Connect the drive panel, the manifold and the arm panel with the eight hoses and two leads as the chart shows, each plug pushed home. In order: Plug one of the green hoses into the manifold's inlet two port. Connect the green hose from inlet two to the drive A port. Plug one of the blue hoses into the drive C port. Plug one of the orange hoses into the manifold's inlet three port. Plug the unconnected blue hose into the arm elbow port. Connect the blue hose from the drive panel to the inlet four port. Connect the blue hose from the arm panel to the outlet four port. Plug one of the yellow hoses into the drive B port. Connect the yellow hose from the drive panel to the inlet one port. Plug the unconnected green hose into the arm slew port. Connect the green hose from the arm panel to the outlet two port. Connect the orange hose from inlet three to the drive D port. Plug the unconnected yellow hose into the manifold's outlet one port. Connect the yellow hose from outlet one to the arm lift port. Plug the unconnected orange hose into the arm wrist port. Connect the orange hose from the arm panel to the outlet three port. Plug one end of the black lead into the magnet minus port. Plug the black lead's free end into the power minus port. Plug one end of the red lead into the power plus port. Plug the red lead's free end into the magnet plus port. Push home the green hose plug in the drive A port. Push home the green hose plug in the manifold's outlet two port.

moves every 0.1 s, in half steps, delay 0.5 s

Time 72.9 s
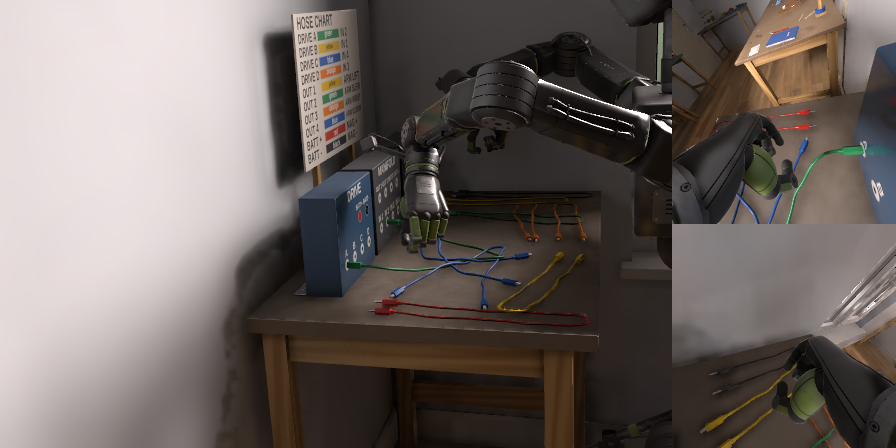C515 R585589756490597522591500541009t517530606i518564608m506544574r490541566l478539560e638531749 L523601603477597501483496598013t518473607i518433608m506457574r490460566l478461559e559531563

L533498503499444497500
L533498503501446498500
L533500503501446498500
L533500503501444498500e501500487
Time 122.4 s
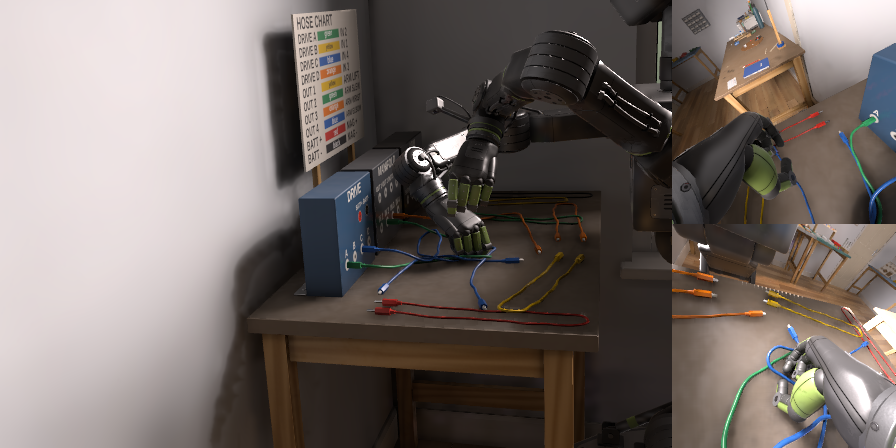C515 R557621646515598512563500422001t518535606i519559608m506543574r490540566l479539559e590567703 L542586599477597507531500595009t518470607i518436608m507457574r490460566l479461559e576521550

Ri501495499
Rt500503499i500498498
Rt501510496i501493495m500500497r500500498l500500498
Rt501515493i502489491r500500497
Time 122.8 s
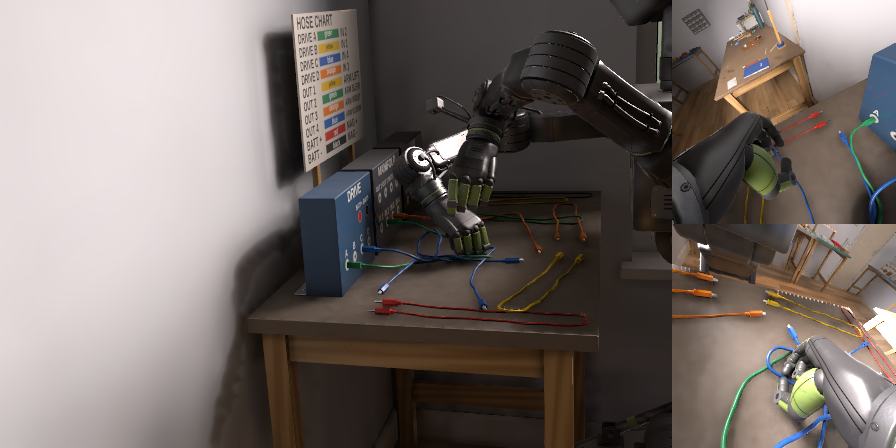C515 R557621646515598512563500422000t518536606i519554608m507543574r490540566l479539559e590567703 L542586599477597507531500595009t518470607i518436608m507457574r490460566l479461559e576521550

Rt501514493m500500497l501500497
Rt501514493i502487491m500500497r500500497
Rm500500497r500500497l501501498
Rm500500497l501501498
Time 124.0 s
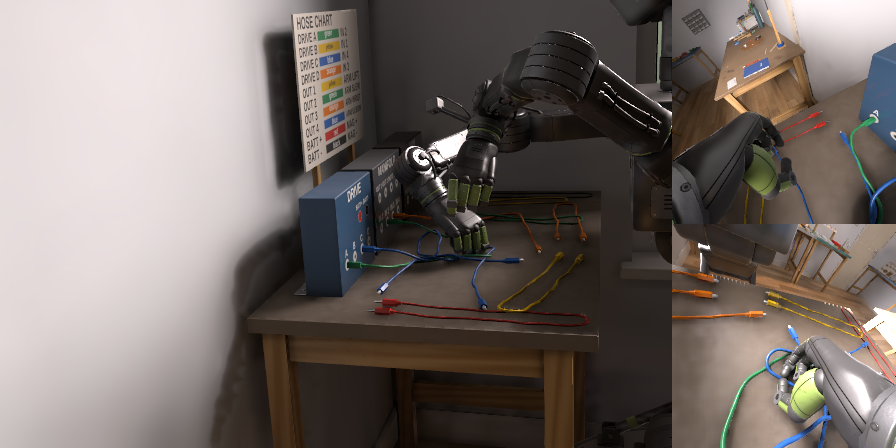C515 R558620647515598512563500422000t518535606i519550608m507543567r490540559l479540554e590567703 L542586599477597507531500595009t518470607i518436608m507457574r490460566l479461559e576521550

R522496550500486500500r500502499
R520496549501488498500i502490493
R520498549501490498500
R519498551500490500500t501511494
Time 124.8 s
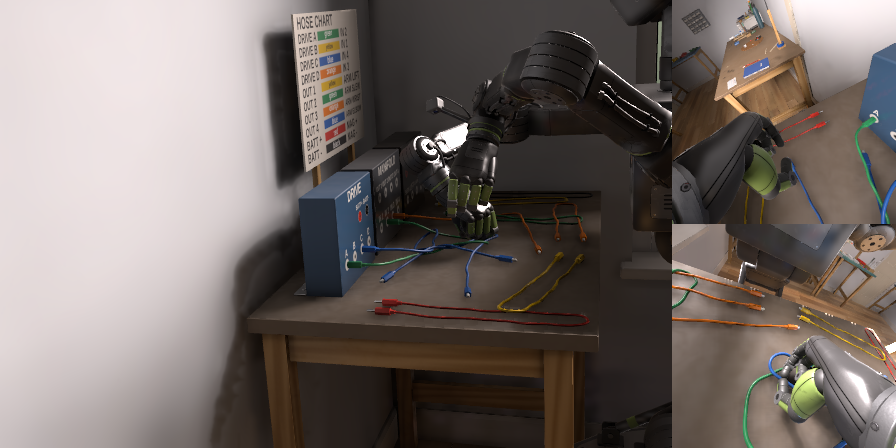C515 R564617663512598515577500436000t517536607i519550608m507545563r490543556l478542551e593564716 L542586599477597507531500595009t518470607i518436608m507457574r490460566l479461559e576521549

R508496518t501513493
R505498508
Ri502487491
Rt502514492i503487490
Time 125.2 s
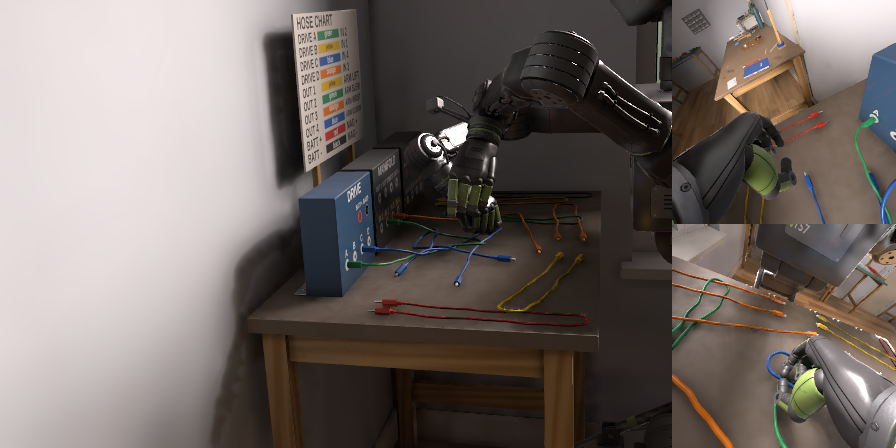C515 R568617673511598516582500442000t517536607i520550608m507545563r490543555l478542551e596563724 L542586599477597507531500595009t518470607i518436608m507457574r490460566l479461559e576521549

hold
R504498505i503486490
R506498513500498500500t502515492
R512498523t502515491i503486489
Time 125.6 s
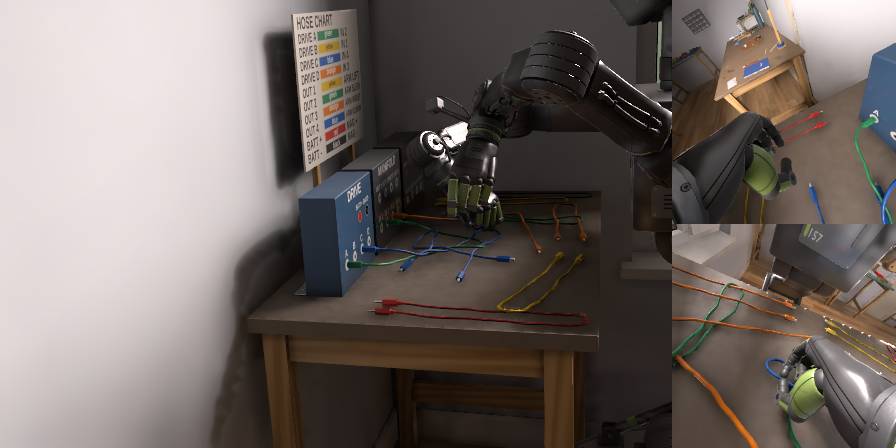C515 R569617678510598516584500445000t518536607i520550608m507545563r490543555l478542551e598563727 L542586599477597507531500595009t518470607i518436608m507457574r490460566l479461559e576521549

R515498534500498500500
R518498541t502516491i503485489
R520496542500496500500
R520496542i503485488
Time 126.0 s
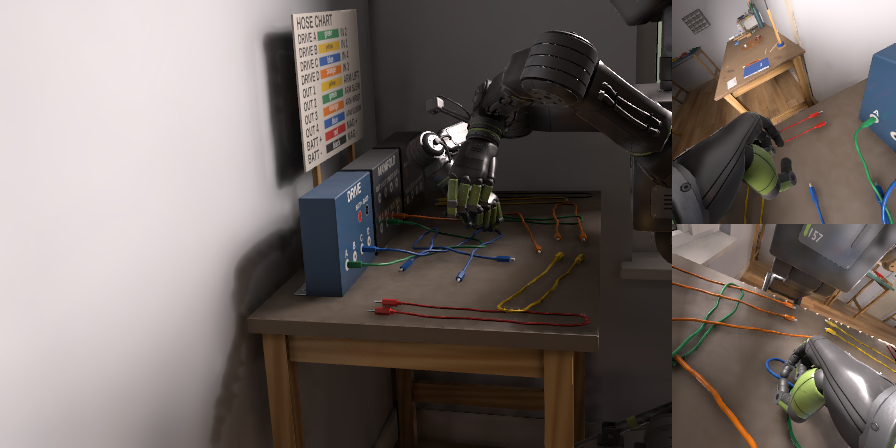C515 R569617678510598516584500445000t517536607i519550608m507545563r490543555l478542551e598563727 L542586599477597507531500595009t518470607i518436608m507457574r490460566l479461559e576521549

R518498541500498500500t502517490
R518498543500498500500
R518498543
R518498543500498500500
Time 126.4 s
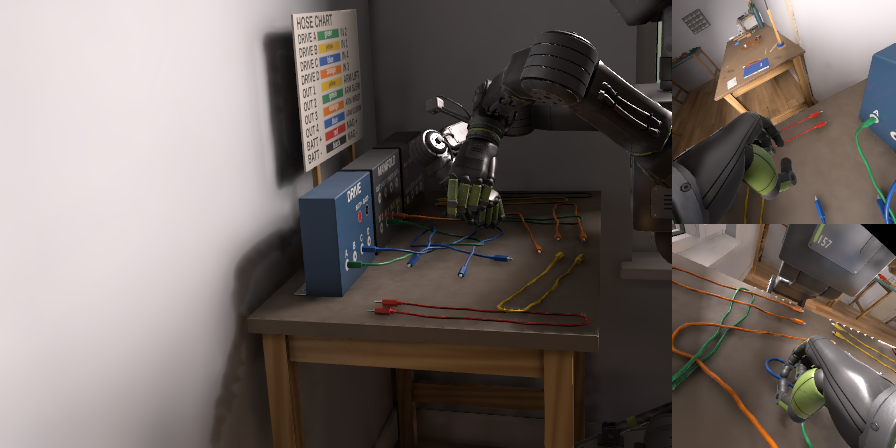C515 R572617684510598516584500446000t518536607i520550608m507545563r490543555l478542551e601563732 L542586599477597507531500595009t518470607i518436608m507457574r490460566l479461559e576521549

R518498541e521480524 Le499500502
R515496534500498500500e514472515
R511496525
R507498516
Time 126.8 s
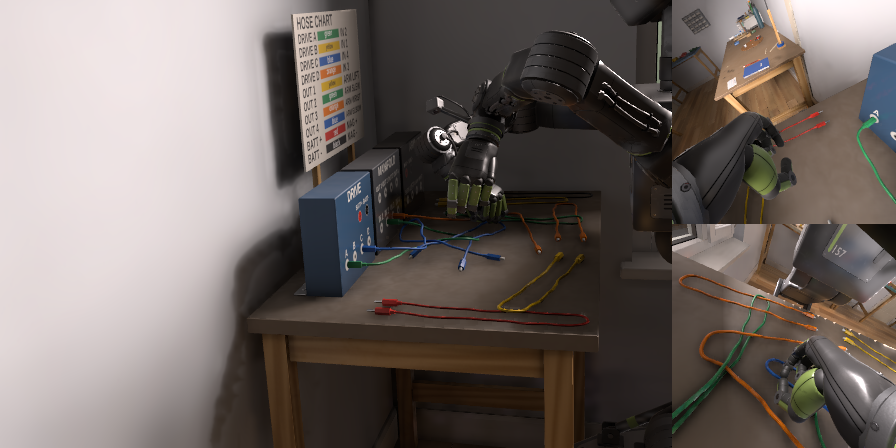C515 R575616693509598516586501448000t517536607i520550608m507545563r490543555l478542551e605562739 L542586599477597507531500595009t518470607i518436608m507457574r490460566l479461559e576521549

hold
hold
hold
hold
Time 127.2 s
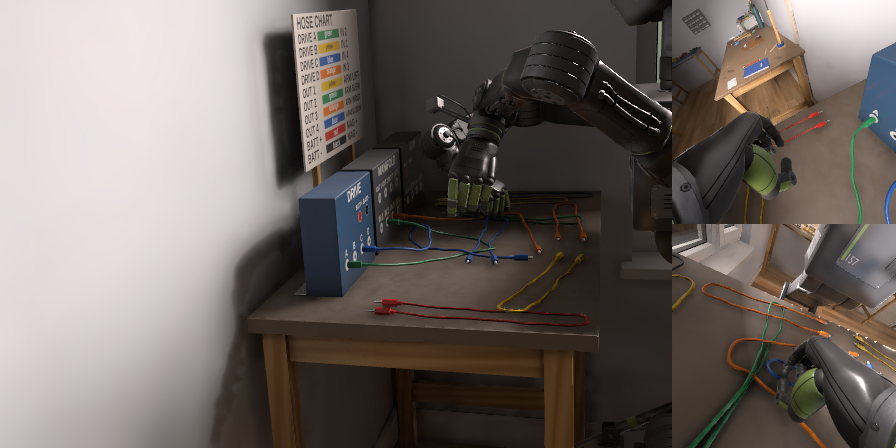C515 R579616701509598517586501450000t518536607i520550608m507545563r490543555l478542551e610559744 L543586600477597507531500595009t518470607i518436608m507457574r490460566l479461559e576521549

hold
hold
R502494504
R504490509
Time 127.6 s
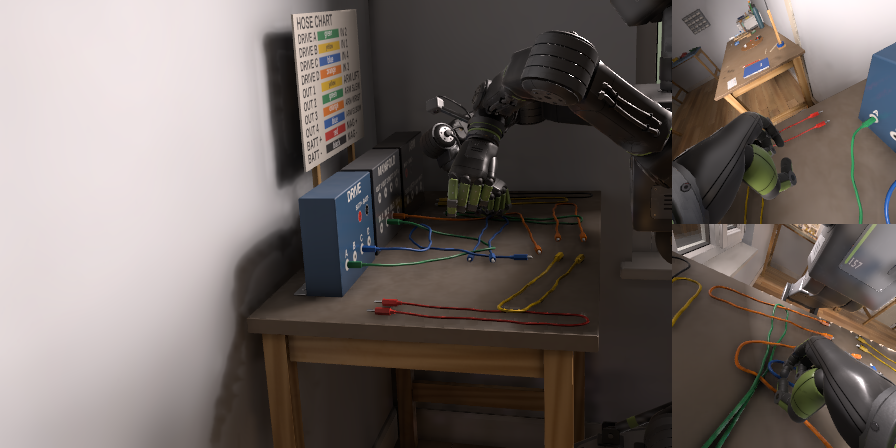C515 R579616703509598517587500450000t518536607i520550608m507545563r490543555l478542551e611558745 L542586599477597507531500595009t518470607i518436608m507457574r490460566l479461559e576521549

R508488518
R510488529
R513490538500498500500e519484516
R515494541e520478517
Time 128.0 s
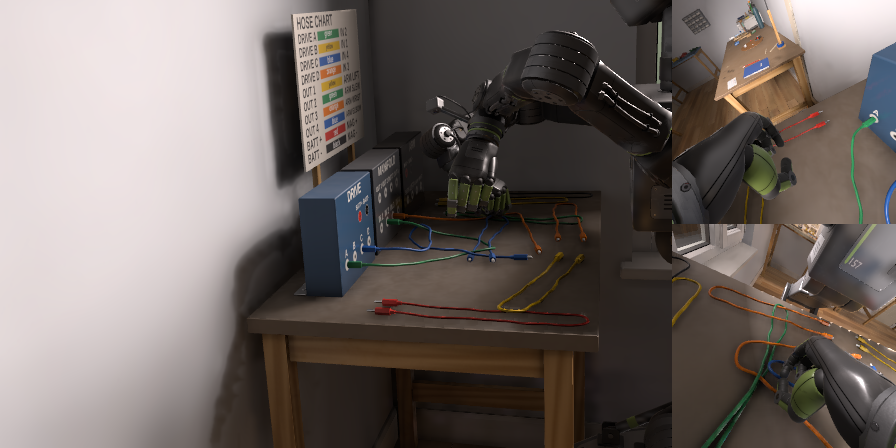C515 R579616703509598517586500450000t518536607i520550608m507545563r490543555l478542551e611558745 L542586599477597507531500595009t518470607i518436608m507457574r490460566l479461559e576521549

R515496541500498500500e522484518
R514496543500498500500e522492518
R516498544e521488515
R516498544500498500500e521484515
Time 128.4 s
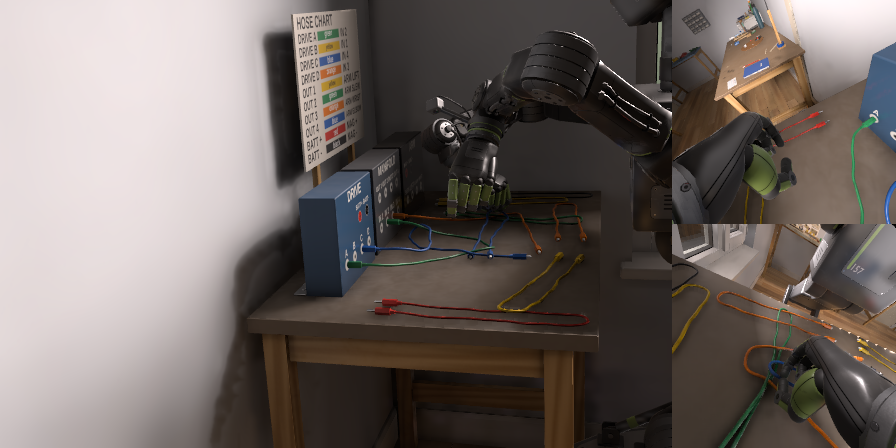C515 R581614708509598517587500450000t518536607i520550608m507545563r490543555l478542551e613558748 L542586599477597507531500595009t518470607i518436608m507457574r490460566l479461559e576521549

R514498543e518490513
R513498540500498500500e518496513
R511500532e519496511
R508498521e510496506
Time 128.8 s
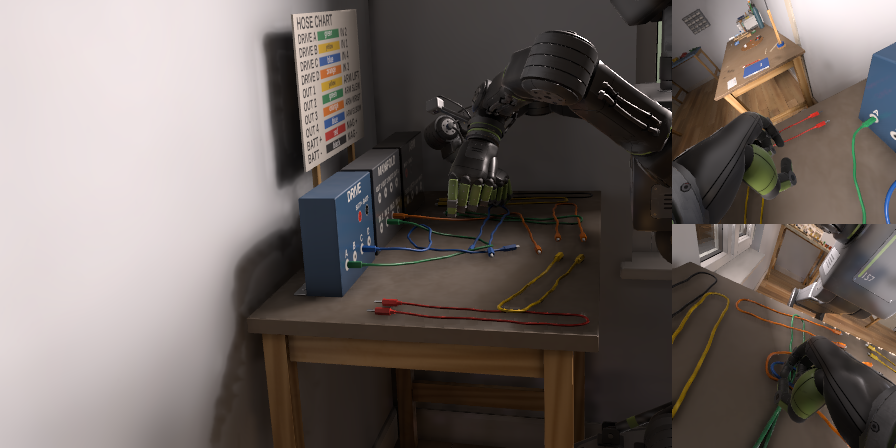C515 R583614717509598517587500451000t518536607i520550608m507545563r490543555l478542551e618554752 L543586599477597507531500595009t518470607i518436608m507457574r490460566l479461559e576521549

R506498510e507500504
hold
hold
hold
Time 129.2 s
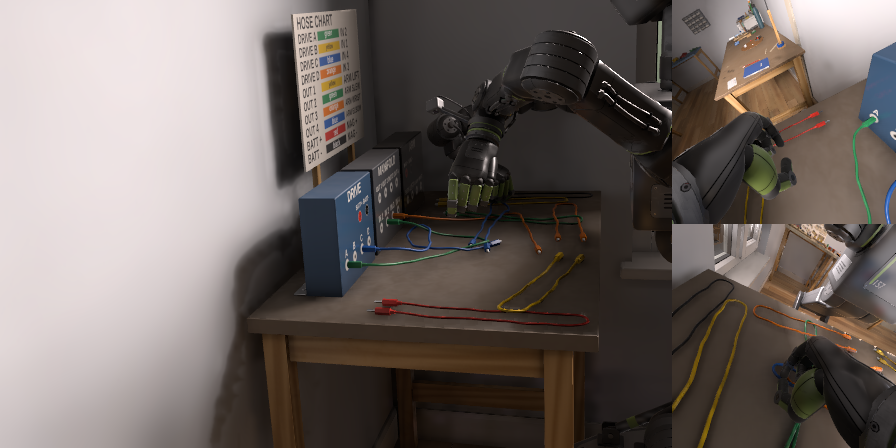C515 R586614726509598516588500452000t518536607i520550608m507545563r490543555l478542551e623552755 L543586600477597507531500595009t518470607i518436608m507457574r490460566l479461559e576521549

hold
hold
R501498498
hold
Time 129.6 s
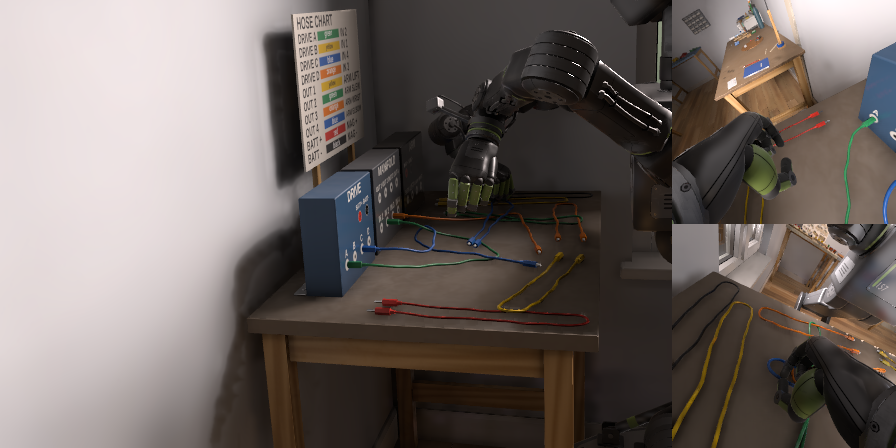C515 R587614729509598516588500452000t518536607i520550608m507545563r490543555l478542551e625551756 L543586600477597507531500595009t518470607i518436608m507457574r490460566l479461559e576521549

hold
hold
R505498508
R509498519
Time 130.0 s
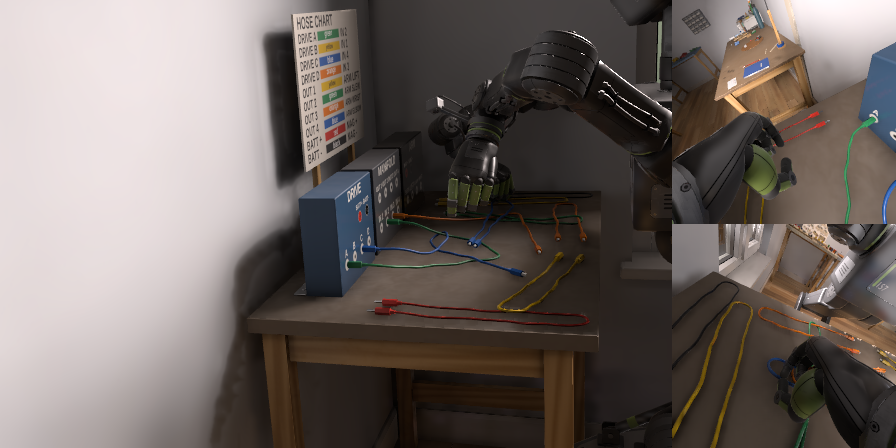C515 R587614728509598517588500452000t518536607i520550608m507545563r490543555l478542551e625551756 L543586600477597507531500595009t518470607i518436608m507457574r490460566l479461559e576521549

R515496534500498500500e516494509
R517496545e522484510
R521498552e525486513
R522500553500498500500
R521502552500496500500
R520504549503496499500
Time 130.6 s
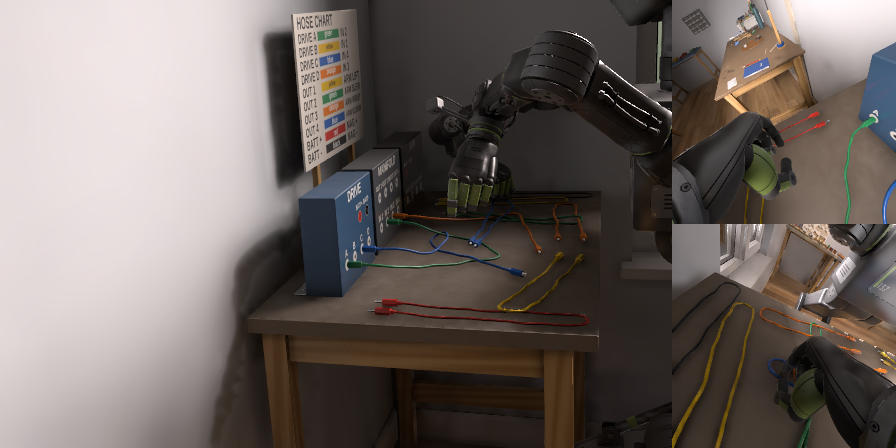C515 R587614730509598516588500452000t518536607i520550608m507545563r490543555l478542551e626552757 L542586599477597507531500595009t518470607i518436608m507457574r490460566l479461559e576521549

R517504538503496499500
R513502526
hold
R503498502500500500500
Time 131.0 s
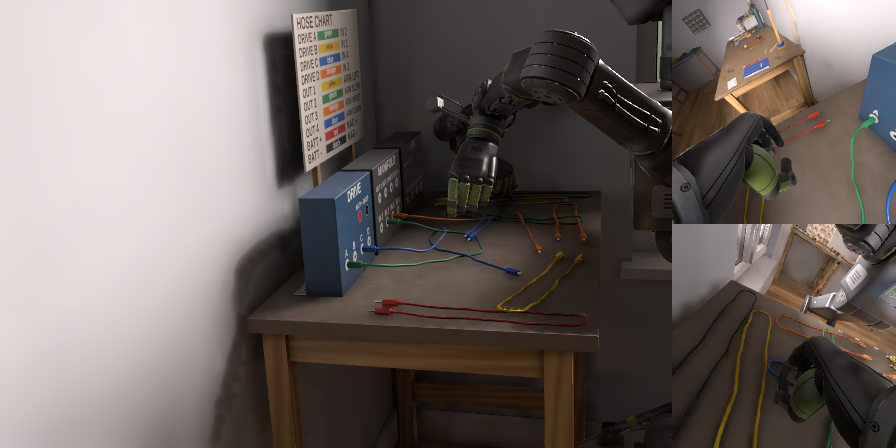C515 R591614741509598516589500454000t518536607i520550608m507545563r490543555l478542551e631549759 L543586600477597507531500595009t518470607i518436608m507457574r490460566l479461559e576521549

hold
hold
R499498497
R494500494
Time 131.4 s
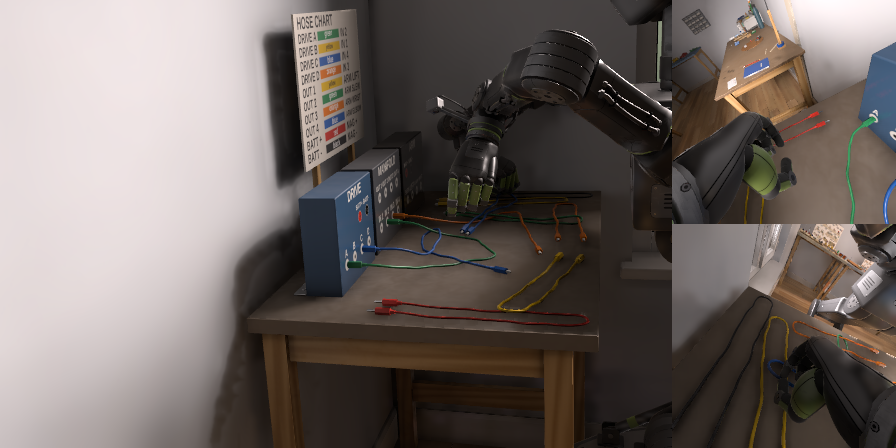C515 R594615750508598517590500456000t518536607i520550608m507545563r490543555l478542551e635550762 L543586600477597507531500595009t518470607i518436608m507457574r490460566l479461559e576521549

R488504488500498500500
R482508480
R478510475500496500500
R479512476
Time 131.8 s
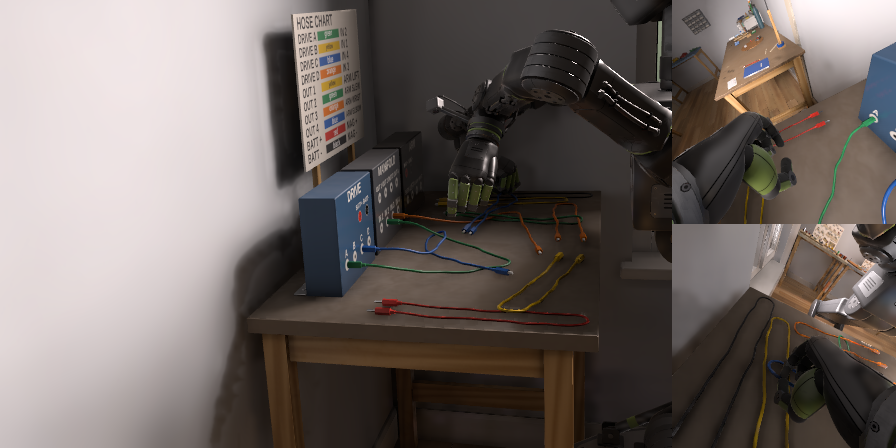C515 R595615750508598517590500456000t518536607i520550608m507545563r490543555l478542551e636550762 L543586600477597507531500595009t518470607i518436608m507457574r490460566l479461559e576521549

R483514478499498502500
R490510482499498502500
R495506488
R499502495
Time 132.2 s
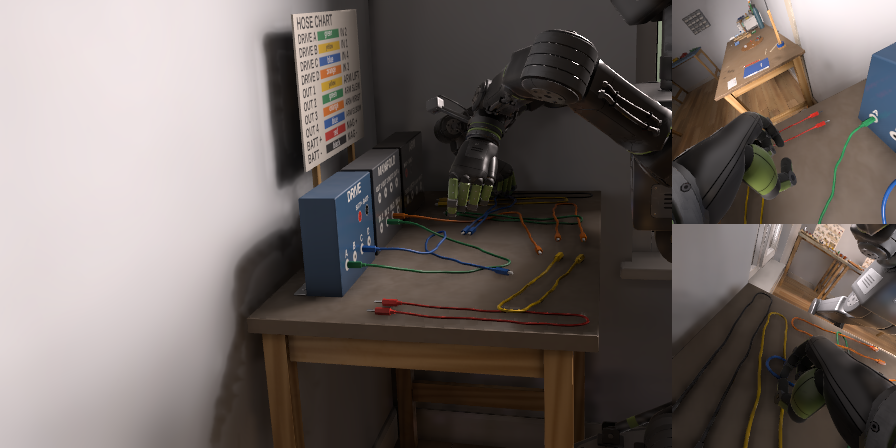C515 R591617747508598517590500457000t518536607i520550608m507545563r490543555l478542551e633551760 L543586600477597507531500595009t518470607i518436608m507457574r490460566l479461559e576521549

hold
hold
hold
R503498499499500502500t502516491i503486489r500500501
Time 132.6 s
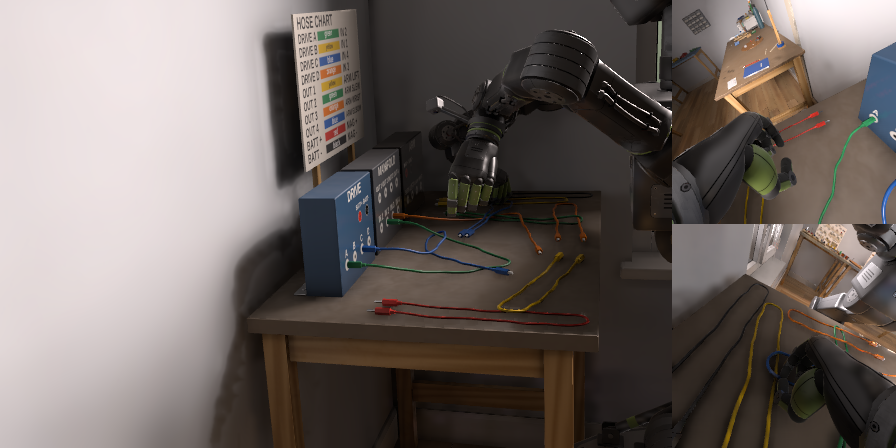C515 R588619743508598517591500459000t518536607i520550608m507545563r490543555l478542551e628552758 L543586600477597507531500595009t518470607i518436608m507457574r490460566l479461559e576521549

Rt501507495i501496494m500499504r500498504l501499502
Rt500496500i499511499m500499506r500496505l501498506
R500496500501500498500t500489501i498516500m499499510r500498508
R500494500t500488501i498519500r500499506
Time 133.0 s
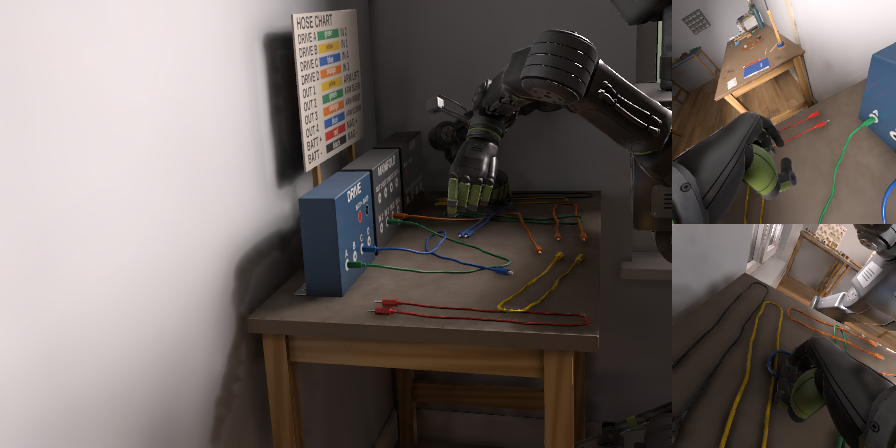C515 R588620743508598517591500459000t518536607i520550608m507545563r490543555l478542551e627553758 L543586600477597507531500595009t518470607i518436608m507457574r490460566l479461559e576521549

R501492498t499491501i498511500r500500504l500500502
R501486498t499497500i499504500m500500502r500500502l500500502
R503480499t500499500
R501474498502498501500r500500501l500500502
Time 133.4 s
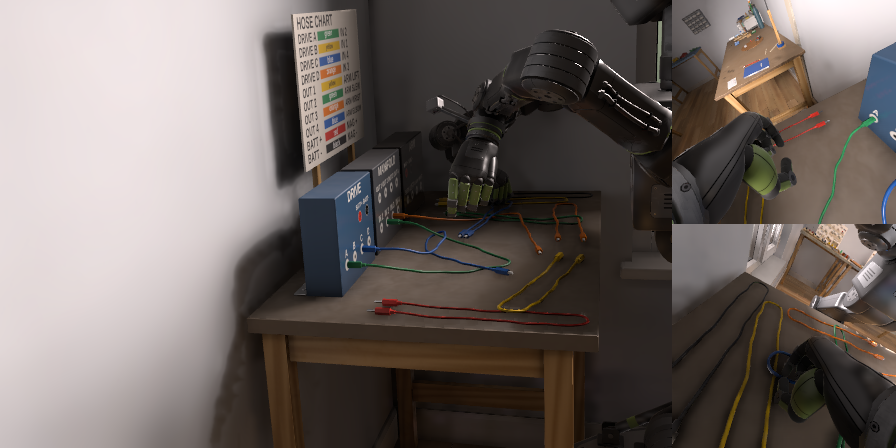C515 R588620743507598517591500459000t518535606i519555607m507543567r490540560l479540555e628552758 L543586600477597507531500595009t518470607i518436608m507457574r490460566l479461559e576521549

R500468493502494501500
R494462475500480500500e488468486
R487456460500468500500e472454472
R480456447500458500500e464450463
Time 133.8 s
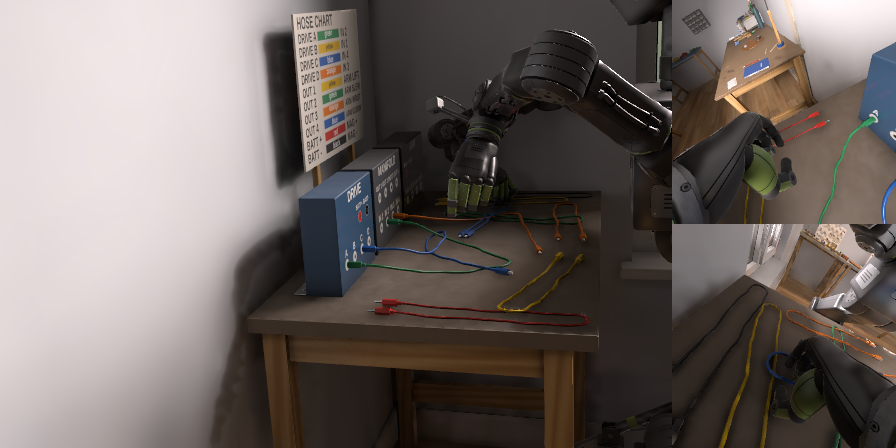C515 R588618743508598517591500459017t517525607i517570608m506543574r490540565l479540558e628552758 L543586600477597507531500595009t518470607i518436608m507457574r490460566l479461559e576521549

R481458442500452500500e463450457
R485466451500460500500e470462464
R490476466500472500500e481480477
R496488484500484500500e488490486
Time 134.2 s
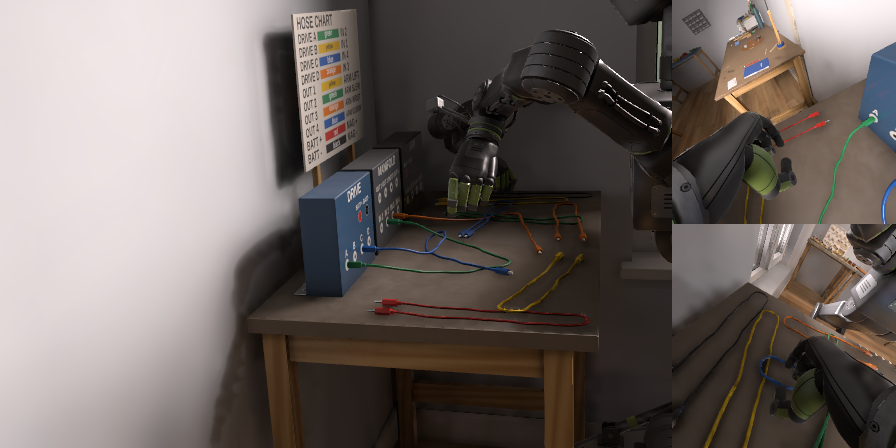C515 R587611739505598518595500469017t517524607i517569608m506543574r490540566l479540560e627548757 L543586600477597507531500595009t518470607i518436608m507457574r490460566l479461559e576521549

Re496498495
R501498498
hold
hold
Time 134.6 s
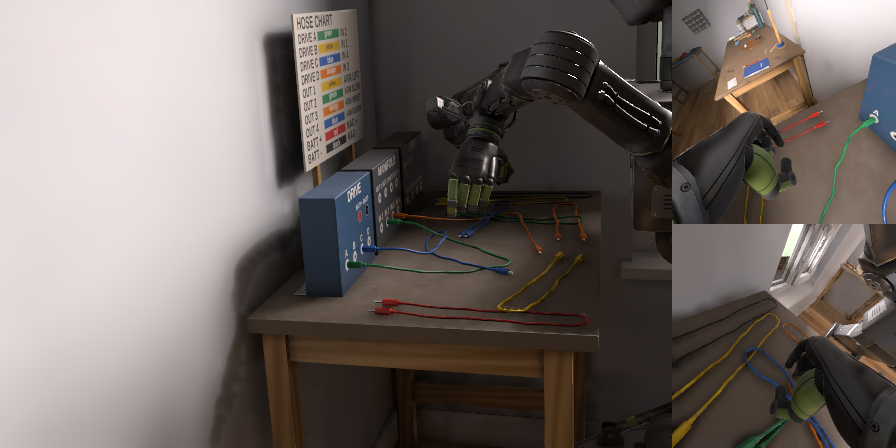C515 R582603728500598519600500499017t517524607i517569608m506543574r490540566l479540560e620538749 L542586599477597507531500595009t518470607i518436608m507457574r490460566l479461559e576521549

hold
R496500486500506500500t500502499i500498499
R488502470500512500500t500506498i501495498m500500498r500501498l500500498
R474506445500520500500t500503499i500498499m500501500r500501500l500499500
R466508424500526500500t501505499i501495499m500500498r500500498l501500498
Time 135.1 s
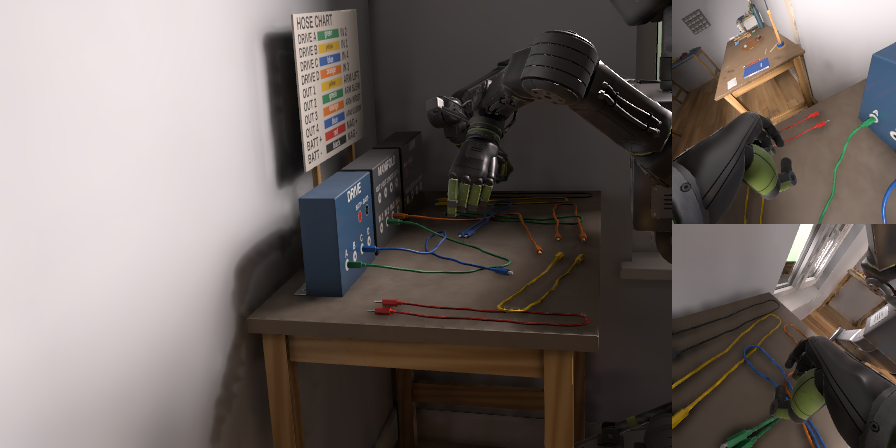C515 R582602727499598519600500503017t517524607i517569608m506543574r490540566l479540560e619537747 L543586600477597507531500595009t518470607i518436608m507457574r490460566l479461559e576521549

R461510412500530500500t500499501i500499501m500500501r500500501l501500501
R460510407499532502500t500502499i500496499m500500499r500500499l500500499
R460510407499534502500t499497501i499503501m500500502r500500501l500500501e453514442
R461510409499534502500t500498501r500500501e457514440
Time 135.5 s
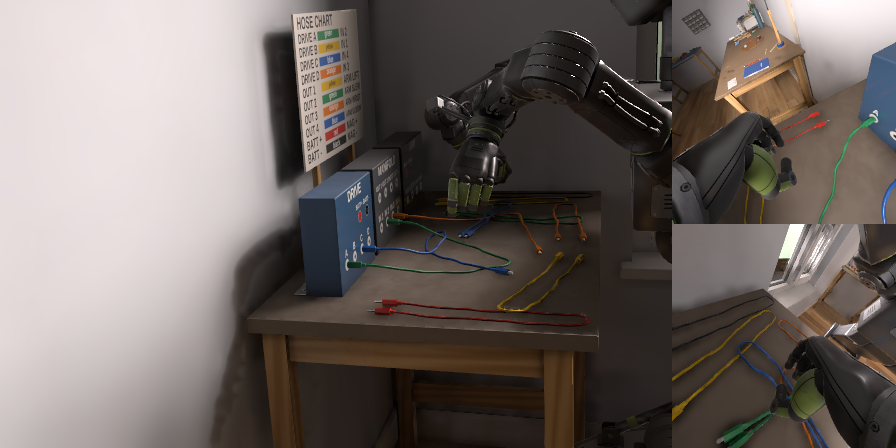C515 R580603722500598519600500497012t517528605i517566607m506543573r490540565l478540559e617537745 L543586600477597507531500595009t518470607i518436608m507457574r490460566l479461559e576521549

R461510412499532502500
R464510419499530502500
R474506438499524502500
R484502460499516502500
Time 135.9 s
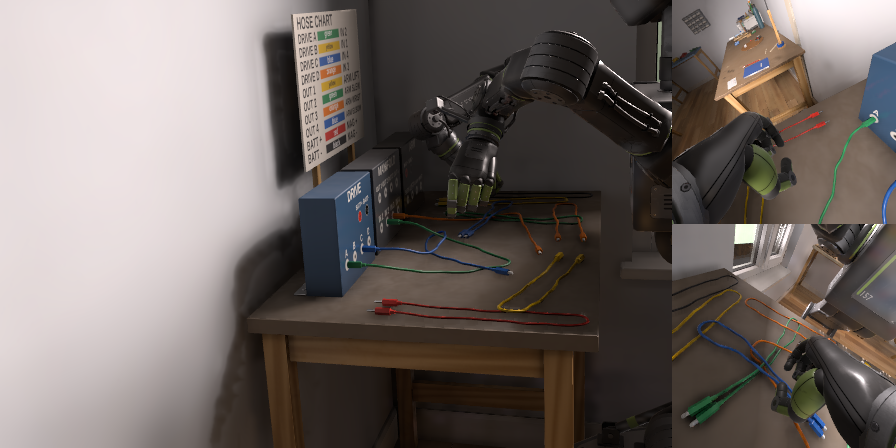C515 R571605703505598519597500474009t517530605i518564606m506543573r490541565l479539559e606540734 L542586599477597507531500595009t518470607i518436608m507457574r490460566l479461559e576521549

R494500483
hold
hold
hold
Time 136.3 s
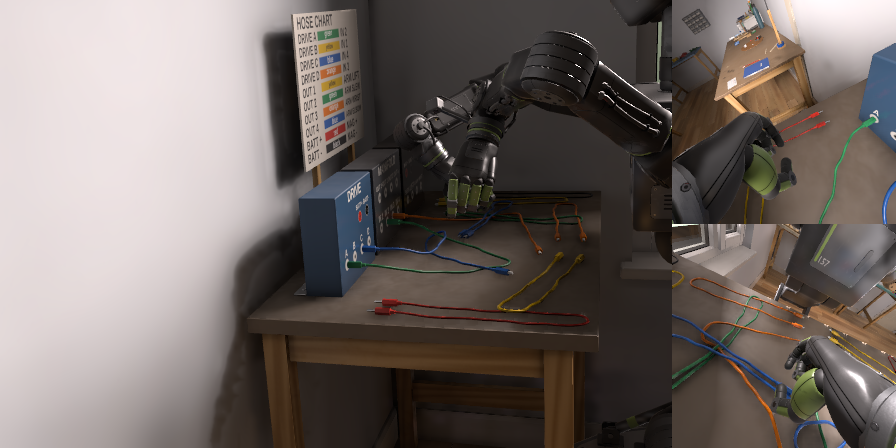C515 R563607684509598517588500453013t517527607i517567607m506543574r490540566l479539559e597544722 L542586599477597507531500595009t518470607i518436608m507457574r490460566l479461559e576521549

hold
R502498501
hold
R502498504
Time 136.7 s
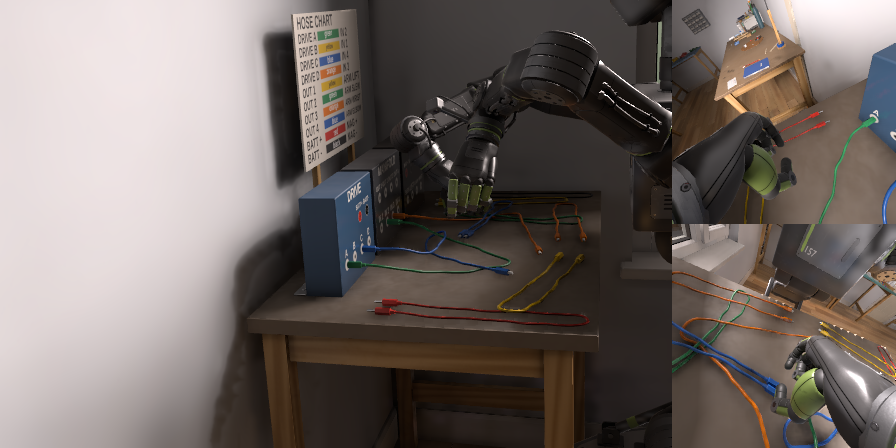C515 R561608681510598516586500448013t517527607i517567608m506543574r490540566l479539559e595546718 L542586599477597507531500595009t518470607i518436608m507457574r490460566l479461559e576521549

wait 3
R517512515500504500500t500505500i500495500
R533526527500508500500
R540534535500508500500
R539536532500506500500i500496500
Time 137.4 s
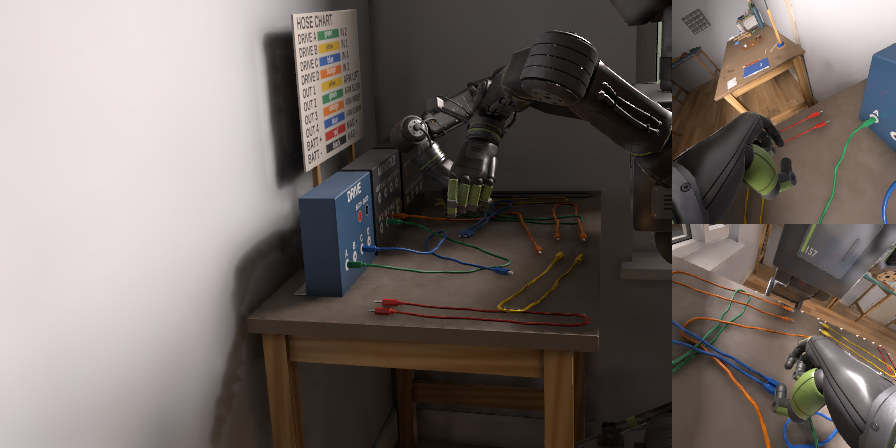C515 R561608681509598516586500448013t517527607i517567608m506543574r490540566l479539559e595546718 L542586599477597507531500595009t518470607i518436608m507457574r490460566l479461559e576521549

R526534520500504500500
R512528507t500498500i500499500
R505518499500498500500t501502498i501496498m500500499r500500499
R508510495500496500500t500502500i500499500m500501500r500499500
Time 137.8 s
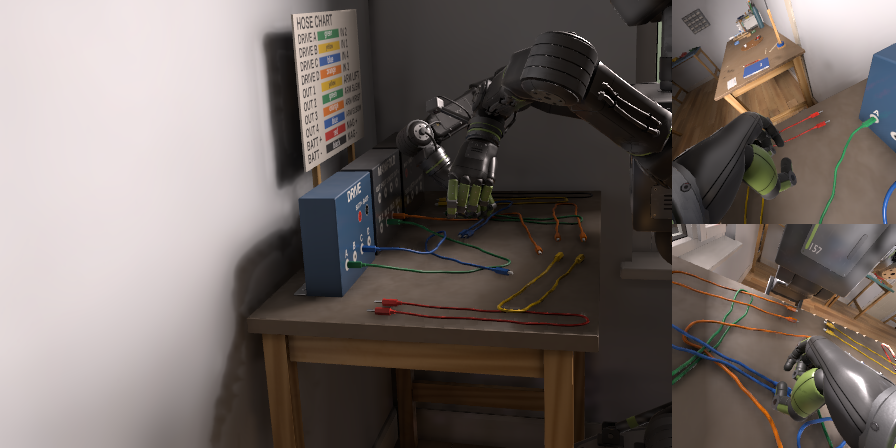C515 R566612685510598516584500445007t517531607i518564608m506543574r490540566l479539559e597546723 L542586599477597507531500595009t518470607i518436608m507457574r490460566l479461559e576521549

R510506494500494500500t500503499i500496499m500500499r500500499
R512504495500494500500t500501501i500501501m500500501r500500501
Rt500503499i501497498m500500499r500500499
Rt500500501i500501500m500500501r500500501
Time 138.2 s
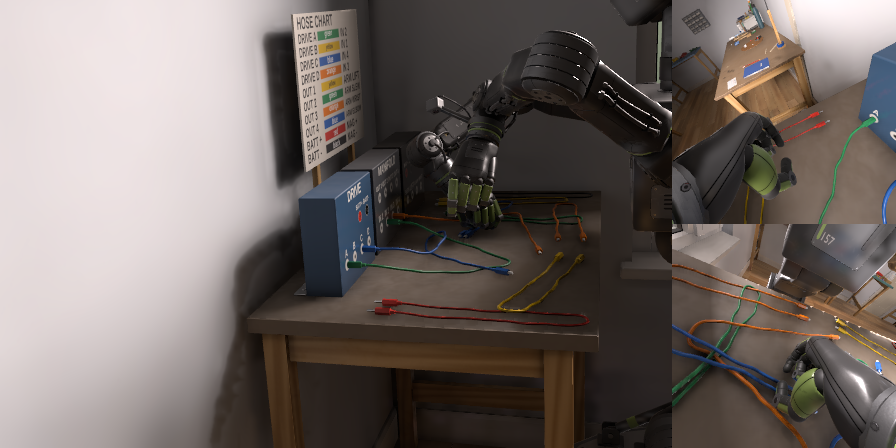C515 R570619688511598516582500443006t517532606i518561608m506543574r490540566l479539559e600548729 L542586599477597507531500595009t518470607i518436608m507457574r490460566l479461559e576521549

R503502499t499499502
Ri499502501
hold
Rt499503502i500496501
